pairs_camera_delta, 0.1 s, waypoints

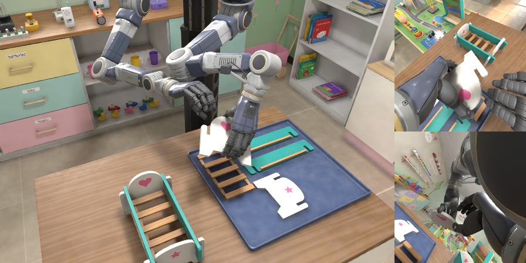R 31 -63 980, 55 81 -22, 45 -50 -74, 34, tips 15 22 124, 21 71 125, 4 71 125, -12 72 122, -27 74 109. L 84 11 965, -39 49 78, 6 -83 55, 96, tips 15 22 117, 21 -117 117, 4 -117 119, -12 -117 115, -28 -108 100. Base. Camera 1609, -1 -77 -64

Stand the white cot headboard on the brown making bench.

R: position x=+1 y=+4 z=+0 thumb thumb_x=+0 thumb_y=+0 thumb_z=+0 index index_x=+0 index_y=-1 index_z=+1 middle middle_x=+0 middle_y=+0 middle_z=+0 little little_x=+0 little_y=+0 little_z=+0 | L: position x=+0 y=+0 z=+0 rotation rx=+0.1 ry=+0.4 rz=-0.6 thumb thumb_x=-1 thumb_y=-6 thumb_z=+2 index index_x=+0 index_y=+6 index_z=+2 middle middle_x=+1 middle_y=+4 middle_z=+2 ring ring_x=+0 ring_y=+1 ring_z=+0 little little_x=+0 little_y=-1 little_z=+0 | base forward=-1 left=+0 turn_left=+0.0
